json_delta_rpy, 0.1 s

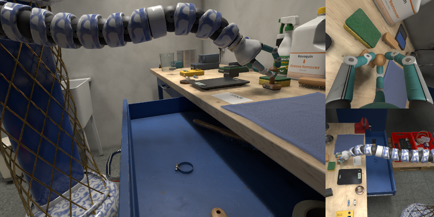R 1016 345 224, 68 40 -62, 71 -59 40, 27, tips 0 -20 147, 19 11 146, -19 12 147. Camera 1039 -380 319, -54 78 -32, 83 55 -8

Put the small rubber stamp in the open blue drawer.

{"arm": {"position": {"x": -2.8, "y": -1.2, "z": 9.3}, "grip": 0.09}}
